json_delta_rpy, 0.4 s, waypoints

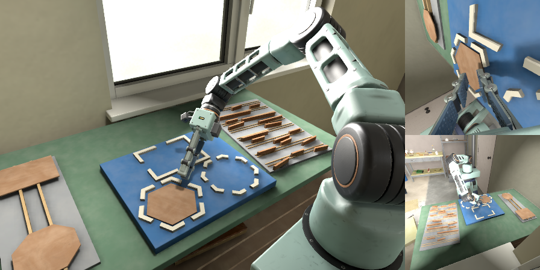R 470 -14 75, -32 74 -59, 25 -53 -81, 22. Base. Camera -25 387 620, 61 -57 -55, -66 -75 4

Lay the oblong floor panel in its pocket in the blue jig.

{"arm": {"position": {"x": 126.7, "y": 90.2, "z": 27.4}, "rotation": {"roll": 3.1, "pitch": -1.7, "yaw": -16.7}}, "base": {"forward": -0.2, "left": 0.0, "turn_left": 0.0}}
